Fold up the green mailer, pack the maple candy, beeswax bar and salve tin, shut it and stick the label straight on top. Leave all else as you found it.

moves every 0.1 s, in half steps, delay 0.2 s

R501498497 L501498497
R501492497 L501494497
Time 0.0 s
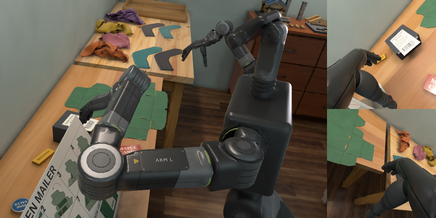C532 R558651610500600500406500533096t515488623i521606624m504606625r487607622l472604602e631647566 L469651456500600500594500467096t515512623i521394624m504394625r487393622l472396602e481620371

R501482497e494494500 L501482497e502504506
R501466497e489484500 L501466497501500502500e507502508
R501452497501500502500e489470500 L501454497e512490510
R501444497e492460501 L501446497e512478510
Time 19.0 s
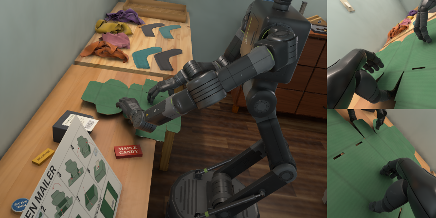C532 R520691566487599500402487482075t515503625i521590626m504596625r487595622l473594607e603660629 L485687529474581553536559427055t515489624i521419625m504418625r488418622l472416609e545607453

R494500502503502467500 L499470520
R496500501502500476500t500499500 L498462524t501498500
Rt500497499i500503499m500499500 L501462525
R503506503500500496500 L501466532t501498500
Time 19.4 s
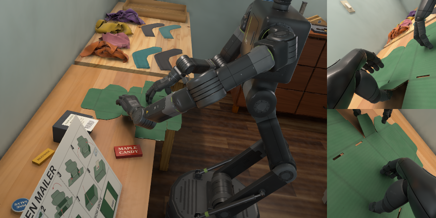C532 R519691566505600501402505483076t515502625i521592626m504595625r487595622l473594607e595659626 L485683532474581553536559428055t515488624i521419625m504418625r488418622l472416609e545605453

Rt500498500i501504499 L503470535
Rm500498501 L502478540t500497500
L503484544
L504494545
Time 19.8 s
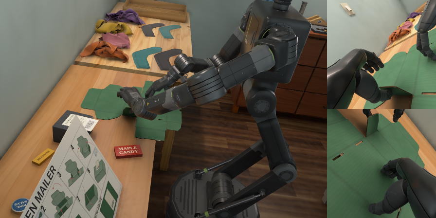C532 R519691566507600501402507483081t515499624i521595625m504595624r487595622l473594607e593658625 L485677537474581553536559427055t515489624i521419625m504418625r488418622l472416609e545603453

Ri500499500 L502498546e488508524
L503508542t501498500e488512526
L502514540e491520527
Rm500498501 L503522537
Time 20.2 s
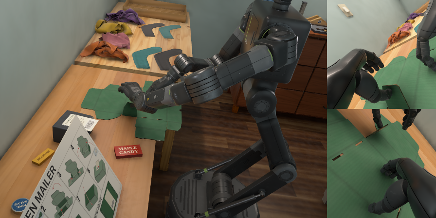C532 R519691566507600501402507483081t515500625i521595625m504595625r487595622l473594607e593658625 L485676546474581553536559427054t515487624i521419625m504418625r488418622l472416609e543604456

L503526535
L503532526
Rm500498502 L501532521
L503522514t501500500
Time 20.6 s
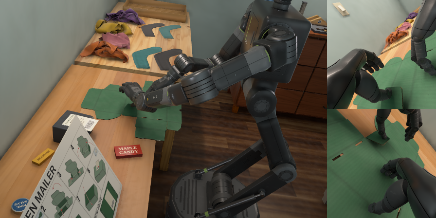C532 R519691566507600501402507483080t515500625i521595625m504595625r487595622l473594607e593658625 L485681553474581553536559427053t515486624i521419625m504418625r488418622l472416609e542608461

hold
Lt501501500
Lt501502500
Lt501503500
Rm501498500
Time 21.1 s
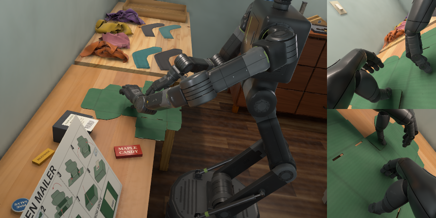C532 R519691566507600501402507483080t515500625i521595625m504594626r487595622l473594607e593658625 L485685555474581553536559427052t515485624i521419625m504418625r488418622l472416609e541612464

Lt501504500
L501498497
L500480487t501505500
Rm500498501 L499460475
L500452460t500503501
L500464449
Rm499498501 L499480441t500499500
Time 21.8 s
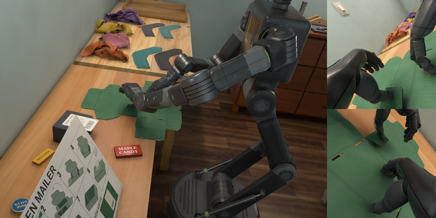C532 R519691566507600501402507483080t515500625i521595625m505594625r487595622l473594607e593658625 L485680552474581553536559428056t516489624i521419625m504418625r488418622l472416609e542610461

L497490441t499497500
L500496460
hold
Rm500498500
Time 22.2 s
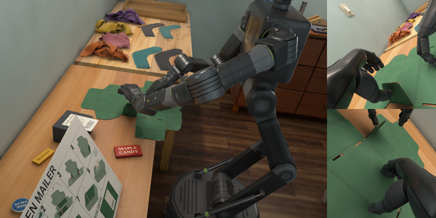C532 R519691566507600501402507483080t515500625i521595625m504595625r487595622l473594607e593658625 L485677540474581553536559428055t515489625i521419625m504418625r488418622l472416609e544603454

hold
hold
hold
R508484504498500505500i500497500m500497501r500499500l499498501 L501470502484496491500t500501500i500498501m500499500r500499500l500498500
